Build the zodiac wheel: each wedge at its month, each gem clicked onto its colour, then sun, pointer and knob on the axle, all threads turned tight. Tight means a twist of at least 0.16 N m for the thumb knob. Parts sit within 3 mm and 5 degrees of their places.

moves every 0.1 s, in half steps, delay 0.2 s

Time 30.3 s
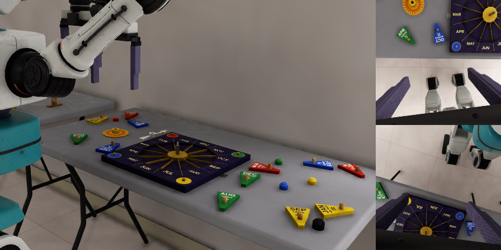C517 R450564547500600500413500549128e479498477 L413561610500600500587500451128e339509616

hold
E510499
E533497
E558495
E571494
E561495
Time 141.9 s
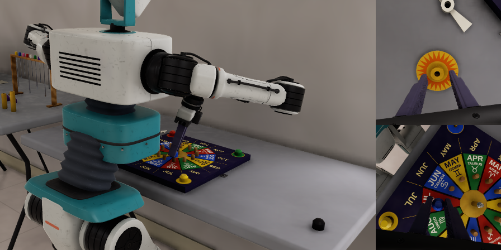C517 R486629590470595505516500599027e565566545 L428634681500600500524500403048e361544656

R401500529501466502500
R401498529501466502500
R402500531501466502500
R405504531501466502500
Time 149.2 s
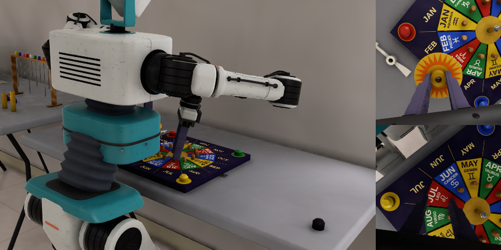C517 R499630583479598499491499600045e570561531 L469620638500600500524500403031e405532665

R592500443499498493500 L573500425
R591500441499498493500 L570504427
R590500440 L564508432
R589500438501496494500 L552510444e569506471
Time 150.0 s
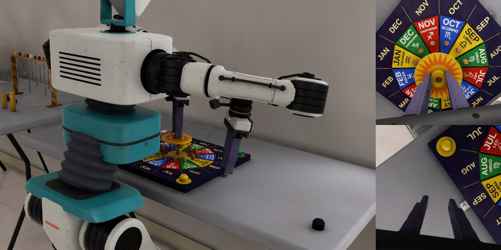C517 R538630556487599499486500599045e566553483 L494622612500600500524500403031e438533656

R580500427501496494500 L500500500
R580500424501496494500
R578500421498498494500
R577500419498498494500
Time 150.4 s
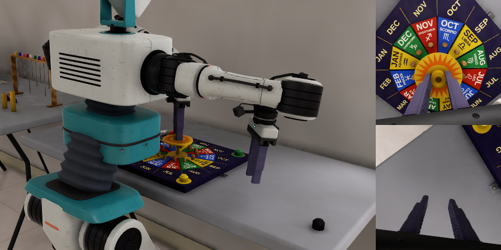C517 R556630541491600499484499599045e555549466 L495623612500600500524500403031e438533656

R574500419501496494500e454490455
R571500416501496494500e454496457
R572500413499496493500e457494465
R569506413499498493500e465496472
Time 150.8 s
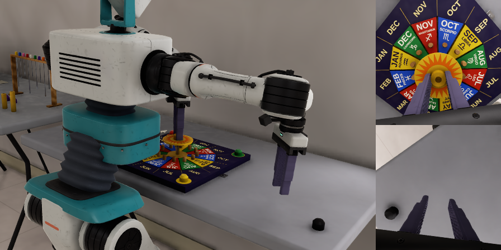C517 R573630523494600500482499598045e545547455 L495623612500600500524500403031e438533656

R563512418501498494500
R551516432501498494500
R531516455499498496500
R515510480
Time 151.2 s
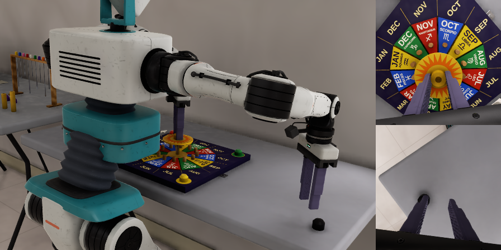C517 R587632505498600500481499598045e539546451 L495623612500600500524500403031e438532656

R505504493
hold
hold
hold
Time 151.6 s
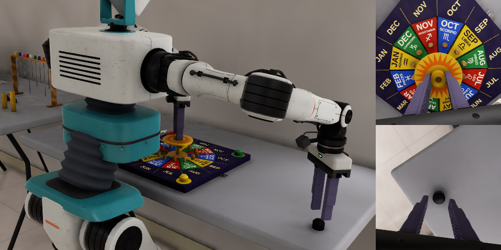C517 R590634500500600500480500598045e538546450 L495623612500600500524500403031e438532656

hold
hold
R498500501
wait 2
L500502500
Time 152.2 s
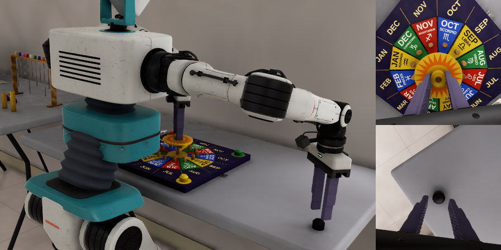C517 R590634501500600500480500598045e538546450 L495623612500600500524500403031e438532656

L500506500
L500512500
L500514500
L500516500
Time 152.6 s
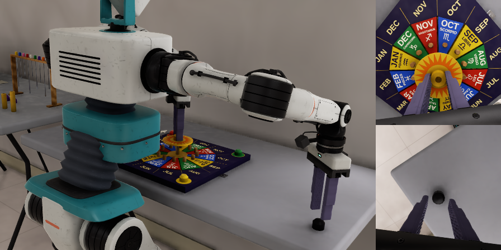C517 R590634501500600500480500598045e538546450 L495624612500600500524500403031e438533656

L500516500
L500512500
L500508500
L500506500
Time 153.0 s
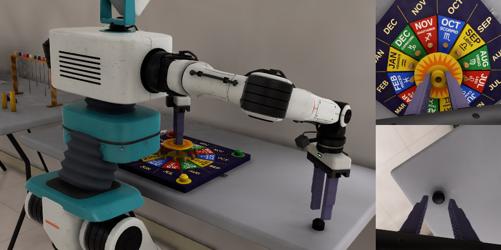C517 R590634501500600500480500598045e538546450 L495627612500600500524500403031e439535656

L500506500
hold
hold
hold
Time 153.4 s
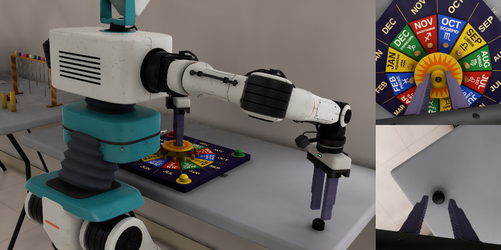C517 R590634501500600500480500598045e538546450 L495628612500600500524500403031e439536656

L500508500
L500520500
L500528500
L500528500
L500522500
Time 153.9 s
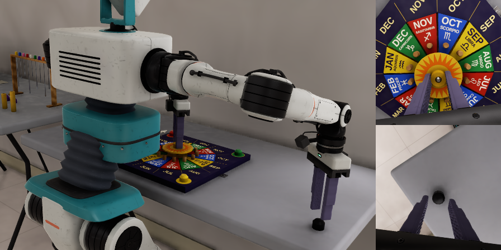C517 R590634501500600500480500598045e538546450 L495632612500600500524500403031e440538656

L500516500500500500514
hold
L500504500
hold
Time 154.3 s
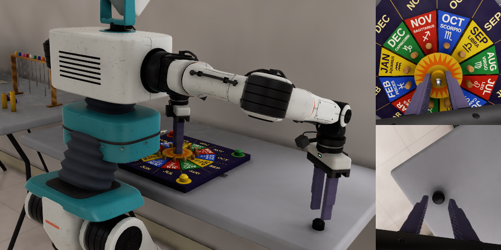C517 R590634501500600500480500598045e538546450 L495636612500600500524500403031e440540656

hold
hold
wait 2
L500490500
L500478500
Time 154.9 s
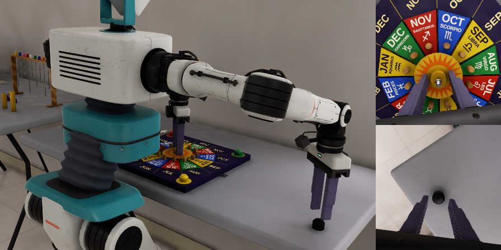C517 R590634501500600500480500598045e538546450 L495636612500600500524500403045e440540656

L500458500
L498442504
L492446522500496500500
L482462542500492500500
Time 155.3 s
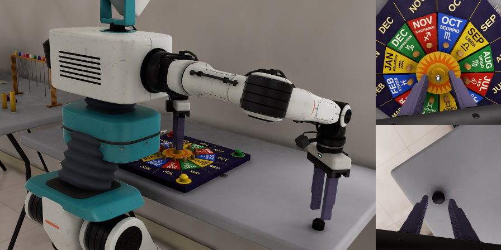C517 R590634501500600500480500598045e538546450 L495627612500600500524500403045e438536656

L474482567500488500500
L467494584500488500500e431494526
L462500594500488500500e423498525
L460500595500486500500e429504520
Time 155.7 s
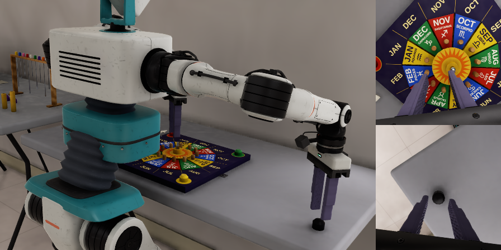C517 R590634501500600500480500598045e538546450 L489622625501600500531500405045e426533661

L460500595501486502500e430502517
L460502595501486502500e436504512
L460502595501488502500e443508509
L461502597501488502500e447508506
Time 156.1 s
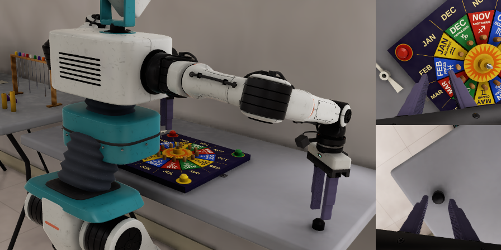C517 R590634501500600500480500598045e538547450 L481622646500600500541500409045e411534665

L463514595500486500500e451516506
L462528594500486500500e460518504
L464542587501488502500
L468550576503488500500
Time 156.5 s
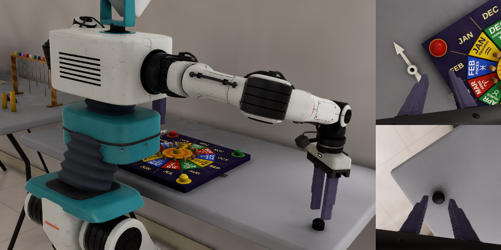C517 R590634501500600500480500598045e538547450 L472625667500600499550499413045e400537666

L478540553502490499500
L489524529
L496508511501498502500
L500502503
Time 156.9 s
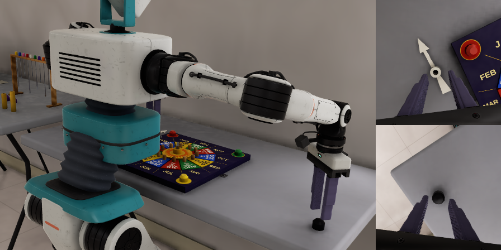C517 R590634501500600500480500598045e538547450 L467634679500600499555499417045e397542667

hold
L500500500
L500502500
L500510500
L499522498
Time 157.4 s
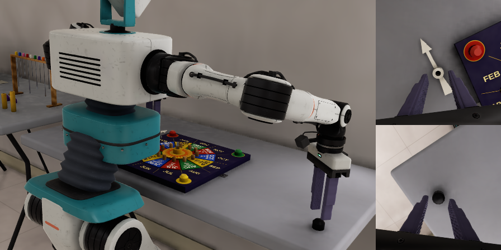C517 R590634501500600500480500598045e538547450 L467634679500600500556500417045e397542667

L500530500
L500534500500500497500
L498530501
L498522501500500500460
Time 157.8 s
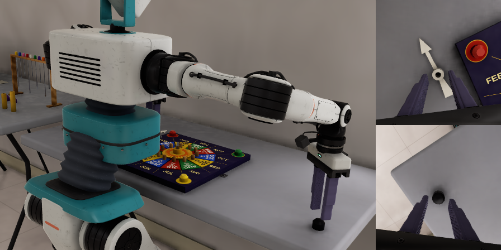C517 R590634501500600500480500598045e538547450 L467639679500600500555500417045e398545667

L500512500500500500460
L502504499500500500460
hold
hold
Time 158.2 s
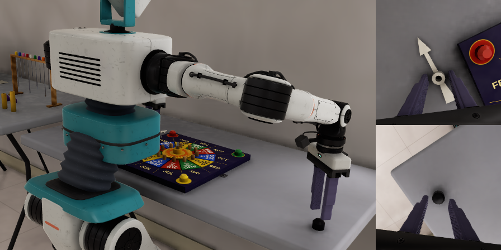C517 R590634501500600500480500598045e538547450 L467643679500600500555500417045e398547667

L500500500500500500474
hold
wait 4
L502492496500504500500
L504478489500512500500e502480499
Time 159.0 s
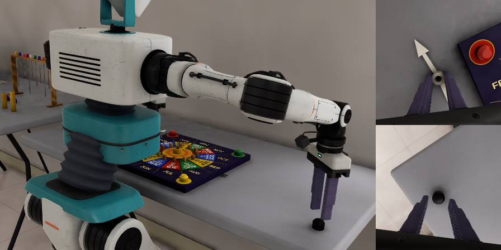C517 R590634501500600500480500598045e538547450 L467643679500600500556500417025e398547667

L510448474500522500500e499472498
L517424461500530500500e498464497
L520418451500536500500e502460496
L522426444498538501500
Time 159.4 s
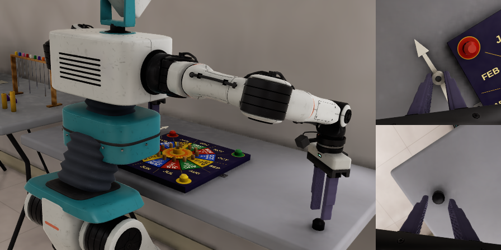C517 R590634501500600500480500598045e538547450 L469633674501600500542500409025e398541667

L524450443498538501500
L524478443498538501500
L524494443500538500500
L522498444500538500500
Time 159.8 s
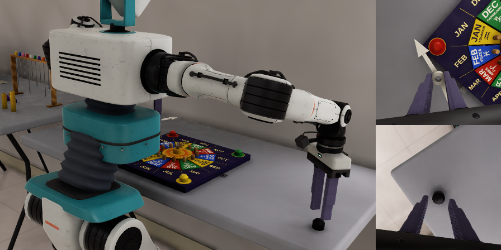C517 R590634501500600500480500598045e538546450 L474622662500600500515500401025e401536666

L522500444499536498500
L524500443499536498500e535496496
L524502443500538500500e536490494
L522500444500538500500
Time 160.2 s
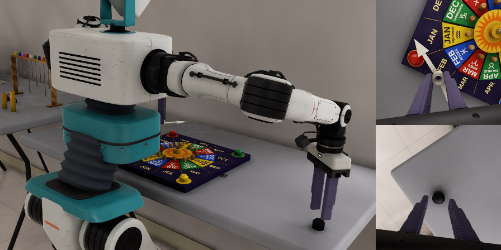C517 R590634501500600500480500598045e538547450 L479621650500600500486500401025e408536666

L522500444500538500500
L524500443497538500500
L524500443497536500500
L522500444500536500500
